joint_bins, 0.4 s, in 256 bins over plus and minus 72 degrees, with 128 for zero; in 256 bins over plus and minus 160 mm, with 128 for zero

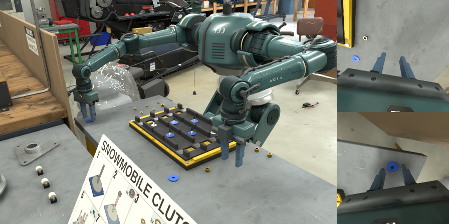R joints 85 23 -102 45 97 -77 -1, 620 -242 24, 0 0 -100, 39 -92 0, 44. L joints 113 74 -121 87 96 -81 18, 443 489 103, 0 1 -100, -12 99 1, 39. Torso joints 309. Base. Camera 979 1039 585, -48 -78 -40, -84 54 -5

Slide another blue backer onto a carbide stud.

127 126 128 125 128 128 127 101 128 128 128 128 128 128 128 90 128 128 128 128
